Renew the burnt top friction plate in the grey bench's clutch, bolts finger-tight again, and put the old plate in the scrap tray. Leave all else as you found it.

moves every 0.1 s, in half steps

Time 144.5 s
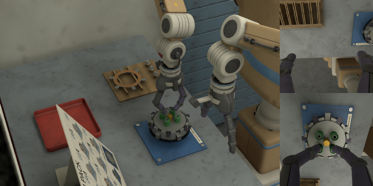C539 R517747529500600500592500539024t500480646i500520647e513656578 L545718473500600500461500592126t500575646i500426647e586634440

hold
hold
R502510504
R502520504
R502522502
R502520502t500505500i500494499
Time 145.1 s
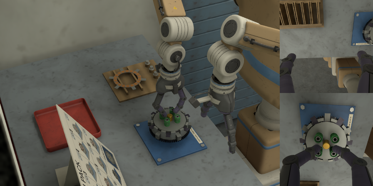C539 R517751529500600500592500539024t500480646i500520647e512659578 L545718473500600500461500592126t500575646i500426647e586634440

R500518502
R500518502t500505500i500494500
R502510502t500505500i500495500
R502502502t500504499i500494498
Rt500511495i500482492
Rt500518491i500472485
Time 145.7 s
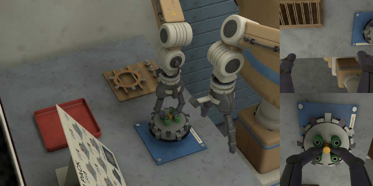C539 R517755529500600500592500539012t500486646i500515646e512661577 L545718473500600500461500592126t500575646i500426647e586634440

Rt500520489i500470483
R502496502t500521490i500470484
R502488502
R502478502e504480502
R502468502
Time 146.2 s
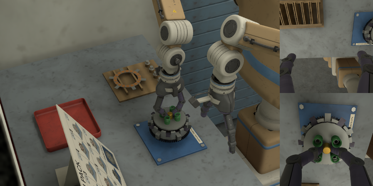C539 R517753529500600500592500539011t500486645i500514646e512659577 L545718474500600500461500592126t500575646i500426647e586634440

R502462502
R502462502
R502468502
hold
R500492502
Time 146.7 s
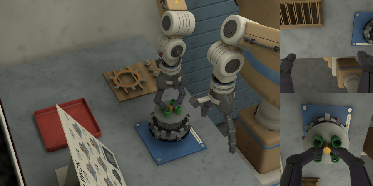C539 R517746529500600500592500539011t500486645i500514646e513654579 L545718473500600500461500592126t500575646i500426647e586634440

hold
R502496502
R502496504
R499488512
R491482524
R482486547
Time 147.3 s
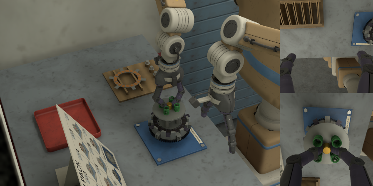C539 R515744531500600500592500539011t500486645i500514646e512653581 L545718473500600500461500592126t500575646i500426647e586634440

R473494565
R468498578
R466498582
R464496586
R466498582
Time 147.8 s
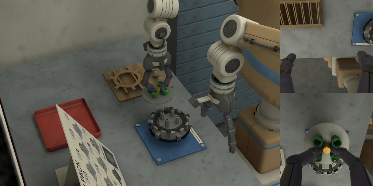C539 R506744552500600499592500539011t500487645i500514646e507652602 L545718474500600500461500592126t500575646i500426647e586634440

R466504580e497500568
R470516576
R480540547
R493564522
R500574506
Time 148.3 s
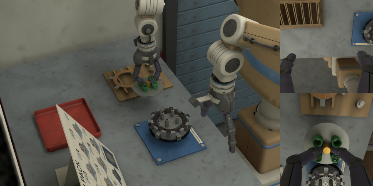C539 R499751567500600500592500539011t500487645i500514646e505658615 L545718474500600500461500592126t500575646i500426647e586634440

R502576500
R502568500
R504554500
R504538500
R502524500
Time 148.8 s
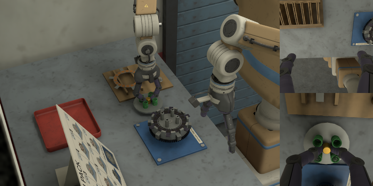C539 R499771568500600500592500539011t500487645i500514646e503670612 L545718474500600500461500592126t500575646i500426647e586634440

R502516500
R502512500
R502506500
hold
hold
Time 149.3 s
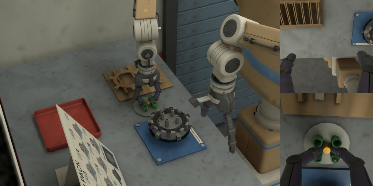C539 R499774568500600500592500539012t500486645i500515646e503672611 L545718474500600500461500592126t500575646i500426647e586634440

Rt500510496i500484493
R502496500t500501500i500499500
Rt500498500i500502500
Rt500496500i500504500
hold
R504494500
R504478500t500499500e502482496
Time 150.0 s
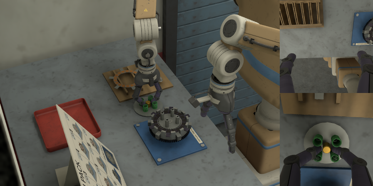C539 R499773567500600500592500539020t500482646i500519646e503672611 L545718474500600500461500592126t500575646i500426647e586634440

R502456502t500494500i500505500
R502434502t500481500i500517500
R504418498500502500500t500470500i500529500
R507406488500510500500t500464500i500537500
R515408471502522498500t500461500i500540500
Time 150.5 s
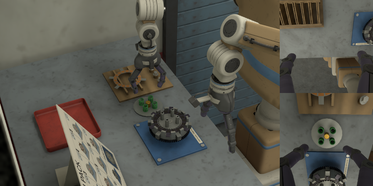C539 R500753566499600499594501534085t500448647i500550647e505660614 L545718474500600500461500592126t500575646i500426647e586634440

R529436441502546498500t500471500i500530500
R540468414502566500500t500484500i500518499
R547488400502576500500t500495499e505500404
R549496398500578498500e517496397
R547498404500576500500e523498403
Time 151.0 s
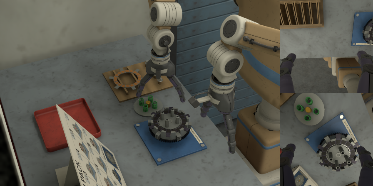C539 R511747541500600501595500470126t500425646i500574647e508655593 L545718473500600500461500592126t500575646i500426647e586634440

R544498414498572500500e526508413
R531508438498552500500
R518516467498530500500
R507512486
hold
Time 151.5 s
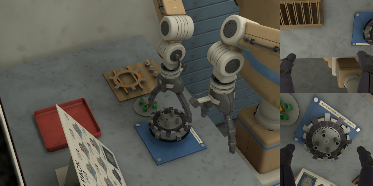C539 R517749529500600500580500440126t500425646i500574647e512658578 L545718473500600500461500592126t500575646i500426647e586634440

R502498502500500500500
hold
hold
hold
Rt500496498i500505498
Rt500487492i500514492
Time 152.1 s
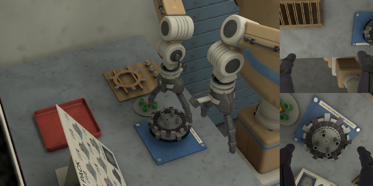C539 R517749529500600500580500440126t500423645i500576646e512658578 L545718473500600500461500592126t500575646i500426647e586634440

Rt500478485i500523486
Rt500477483i500524484
Rt500485487
Ri500509493
hold
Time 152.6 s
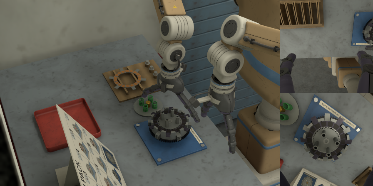C539 R517749529500600500580500440126t500399626i500602630e512658578 L545718473500600500461500592126t500575646i500426647e586634440

hold
R500520504t500505505i500495503
R500540504
R502548502
R502544502t500509507i500491505
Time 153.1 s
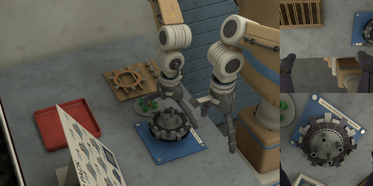C539 R517758529500600501580500440126t500404631i500597632e511663577 L545718473500600500461500592126t500575646i500426647e586634440

R502536502t500514510i500489507
R502526502t500513509i500489507
R502512502t500512508i500489507
Rt500510506i500487508
Rt500509505i500488507
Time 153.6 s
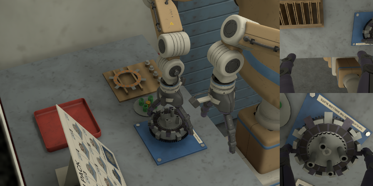C539 R517763529500600500580500440126t500421644i500581642e511668576 L545718473500600500461500592126t500575646i500426647e586634440

Rt500499500i500499500
Rt500500499i500495502
R502496502t500505501i500488504
R502486502t500509503i500485505
R502470502t500509504
R502450502t500512505i500485506
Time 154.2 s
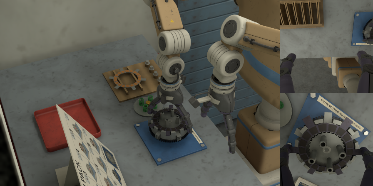C539 R517760529500600500580500440126t500421643i500578643e511666577 L545718473500600500461500592126t500575646i500426647e586634440

R500436502
R502440502
R502452502500500500500
R502472502
hold
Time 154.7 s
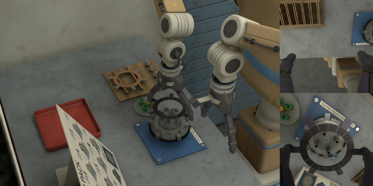C539 R517747529500600500580500440126t500422644i500580643e512658579 L545718473500600500461500592126t500575646i500426647e586634440

hold
hold
hold
R500498506 B500500502
R500498510500502500500 B500500505
R501498512500504500500 B500500508
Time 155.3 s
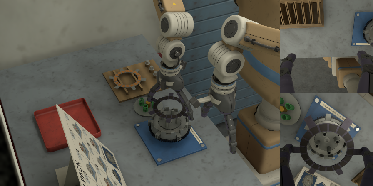C539 R516747529500600500580500440126t500422644i500580643e511658579 L546718473500600500461500592126t500575646i500426647e587634440

R501496514500504500500 B500500510
R499496518500506500500 B500500512
R499498522500506500500 B500500515
R498498524500506500500e494494518 B500500516
R498498526500508500500 B500500518
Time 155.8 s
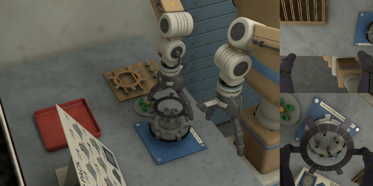C539 R516747529500600500580500440126t500422644i500580643e508657578 L549718470500600500456500590126t500575646i500426647e592634439

R498496528500508500500 B500500520
R495496528500508500500 B500500521
R497498530500510500500 B500500522
R498498532502510500500 B500500522
R498498532502508500500 B500500522
